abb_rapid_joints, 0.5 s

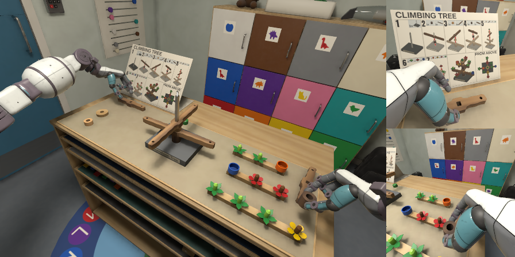R joints 107 82 -65 102 -75 52 -157, 735 -427 111, -3 53 -85, 100 4 -1, 19, tips 22 30 153, 23 83 154, 9 55 79. L joints 111 48 -55 47 100 -66 -2, 973 489 75, -3 -53 -85, -100 5 0, 32, tips 21 -22 153, 22 -95 155, 9 -54 92. Torso joints 271. Base. Camera 277 -255 572, 73 34 -59, 46 -88 7
T_ROB_R: MoveAbsJ [107.5,81.7,-65.0,102.0,-74.6,52.2,-156.8], vmax, fine, tool0;
T_ROB_R: g_MoveTo 19.0;
T_ROB_R: Set_thumb [21.7,30.0,153.1];
T_ROB_R: Set_index [22.8,83.2,154.5];
T_ROB_R: Set_middle [8.7,55.5,78.9];
T_ROB_L: MoveAbsJ [111.4,48.5,-54.9,47.5,100.3,-66.3,-2.1], vmax, fine, tool0;
T_ROB_L: g_MoveTo 32.4;
T_ROB_L: Set_thumb [21.2,-21.8,153.2];
T_ROB_L: Set_index [21.5,-94.6,154.9];
T_ROB_L: Set_middle [8.7,-54.4,92.5];
Set_torso [271.3];
Set_base [0.0,0.0,0.0];

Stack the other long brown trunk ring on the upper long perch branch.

T_ROB_R: MoveAbsJ [111.4,72.6,-61.5,106.1,-84.4,57.8,-141.6], vmax, fine, tool0;
T_ROB_R: g_MoveTo 4.0;
T_ROB_R: Set_thumb [22.1,38.1,151.0];
T_ROB_R: Set_index [23.8,74.5,152.6];
T_ROB_R: Set_middle [8.7,55.5,78.8];
T_ROB_L: g_MoveTo 32.2;
T_ROB_L: Set_thumb [21.2,-22.0,153.2];
T_ROB_L: Set_index [21.5,-94.4,155.0];
T_ROB_L: Set_middle [8.7,-54.5,92.6];
Set_base [0.0,-0.1,0.0];
